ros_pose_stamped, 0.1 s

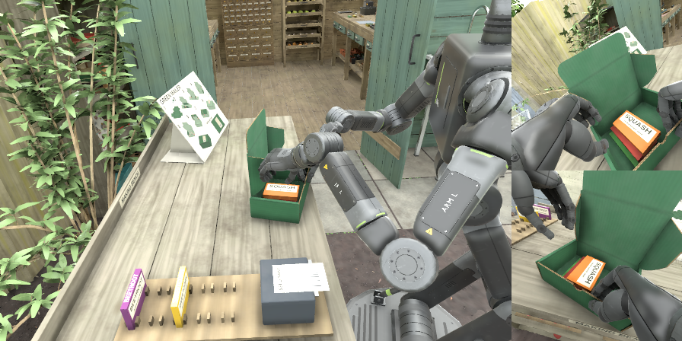R 409 -34 919, -7 42 -90, 98 19 1, 0, tips 16 39 124, 21 52 125, 4 50 125, -13 47 121, -28 49 109. L 463 106 1007, 17 -29 -94, -94 23 -24, 35, tips 15 -21 124, 22 -70 125, 4 -72 125, -13 -73 122, -27 -75 109. Base. Camera 264 904 1519, 28 -81 -51, -96 -29 -5
right_pose: {position: {x: 0.4092, y: -0.0338, z: 0.9195}, orientation: {x: -0.621, y: -0.752, z: -0.146, w: 0.165}}
right_gripper: {position: 0.0000}
right_thumb: {thumb_x: 0.0158, thumb_y: 0.0393, thumb_z: 0.1238}
right_index: {index_x: 0.0211, index_y: 0.0517, index_z: 0.1255}
right_middle: {middle_x: 0.0040, middle_y: 0.0498, middle_z: 0.1246}
right_ring: {ring_x: -0.0126, ring_y: 0.0473, ring_z: 0.1212}
right_little: {little_x: -0.0279, little_y: 0.0487, little_z: 0.1087}
left_pose: {position: {x: 0.4635, y: 0.1061, z: 1.0068}, orientation: {x: 0.598, y: -0.783, z: 0.170, w: 0.019}}
left_gripper: {position: 0.0346}
left_thumb: {thumb_x: 0.0154, thumb_y: -0.0214, thumb_z: 0.1244}
left_index: {index_x: 0.0216, index_y: -0.0699, index_z: 0.1252}
left_middle: {middle_x: 0.0035, middle_y: -0.0721, middle_z: 0.1253}
left_ring: {ring_x: -0.0125, ring_y: -0.0728, ring_z: 0.1217}
left_little: {little_x: -0.0274, little_y: -0.0750, little_z: 0.1094}
base: {forward: 0.0000, left: 0.0000, turn_left: 0.000}

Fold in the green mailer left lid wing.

right_pose: {position: {x: 0.4062, y: -0.0331, z: 0.9122}, orientation: {x: -0.622, y: -0.752, z: -0.139, w: 0.166}}
right_thumb: {thumb_x: 0.0168, thumb_y: 0.0737, thumb_z: 0.1054}
right_index: {index_x: 0.0185, index_y: 0.0272, index_z: 0.1121}
right_middle: {middle_x: 0.0045, middle_y: 0.0429, middle_z: 0.1210}
right_ring: {ring_x: -0.0120, ring_y: 0.0451, ring_z: 0.1201}
right_little: {little_x: -0.0280, little_y: 0.0487, little_z: 0.1087}
left_pose: {position: {x: 0.4632, y: 0.0900, z: 1.0500}, orientation: {x: 0.602, y: -0.778, z: 0.178, w: 0.028}}
left_gripper: {position: 0.0355}
left_thumb: {thumb_x: 0.0155, thumb_y: -0.0211, thumb_z: 0.1243}
left_index: {index_x: 0.0215, index_y: -0.0712, index_z: 0.1251}
left_middle: {middle_x: 0.0036, middle_y: -0.0721, middle_z: 0.1253}
left_ring: {ring_x: -0.0124, ring_y: -0.0732, ring_z: 0.1215}
left_little: {little_x: -0.0275, little_y: -0.0751, little_z: 0.1094}
base: {forward: 0.0000, left: -0.0001, turn_left: 0.000}
